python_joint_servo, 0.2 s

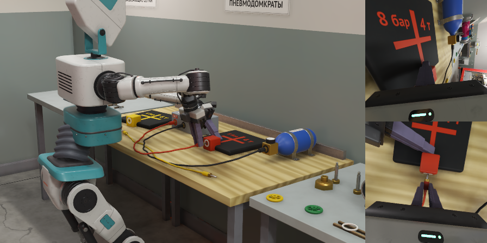R joints 99 44 -110 116 -104 69 -109, 465 -168 43, 26 2 -97, 9 -100 0, 16. L joints 69 4 -79 47 -61 50 -159, 582 -152 39, 3 -82 -57, 1 -57 82, 0. Torso joints 295. Base. Camera -712 -2010 708, 49 83 -25, 86 -51 0
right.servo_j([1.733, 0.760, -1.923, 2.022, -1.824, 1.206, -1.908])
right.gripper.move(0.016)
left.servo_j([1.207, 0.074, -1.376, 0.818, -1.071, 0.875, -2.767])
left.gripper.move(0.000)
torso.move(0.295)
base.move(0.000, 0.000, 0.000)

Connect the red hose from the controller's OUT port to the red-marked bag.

right.servo_j([1.730, 0.747, -1.917, 1.991, -1.822, 1.202, -1.923])
right.gripper.move(0.000)
left.servo_j([1.199, 0.117, -1.395, 0.910, -1.089, 0.845, -2.718])
base.move(0.000, 0.000, -0.001)
